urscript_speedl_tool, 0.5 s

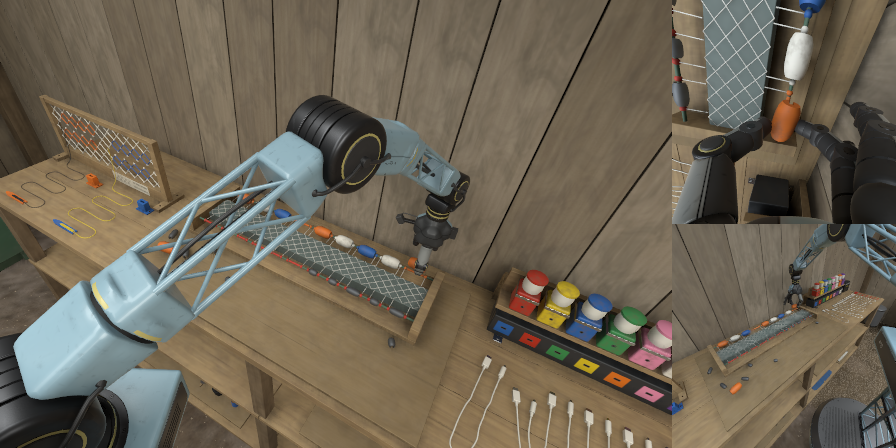R 310 766 747, -2 100 -3, 35 3 94, 29, tips 0 -28 175, 30 95 176, 0 24 178, -30 96 176. Base. Camera 878, 5 65 76, 100 -7 0

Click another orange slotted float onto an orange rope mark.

speedl(in_tool([-0.002, 0.001, 0.004, 0.01, 0.00, -0.02]), a=5)
rq_move(231)
set_thumb([0.000, 0.000, 0.000])
set_index([0.000, 0.000, 0.000])
set_middle([0.000, 0.000, 0.000])
set_ring([0.000, 0.000, 0.000])
set_base([0.000, 0.000, 0.000])
